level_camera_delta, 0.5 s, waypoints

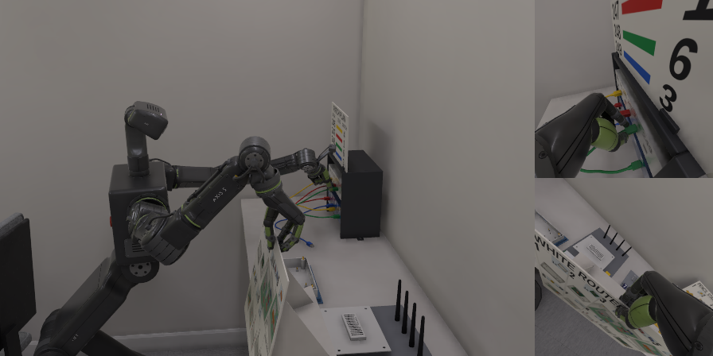R 12 530 1116, -27 96 -5, 94 27 20, 0, tips 15 36 124, 21 49 125, 4 48 124, -12 46 120, -28 48 109. L 241 719 2036, 55 83 10, 10 6 -99, 0, tips 5 -36 123, 16 -55 127, 6 -44 66, -10 -42 59, -21 -41 53. Base. Camera 905, -1 32 95, 100 2 0

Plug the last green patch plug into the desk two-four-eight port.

R502500500499500500500t499527488i498482491m501496498r501496498l500500500 L498502498499501499500t509500500i500498499m500500503r499499501l500500502 B500500500
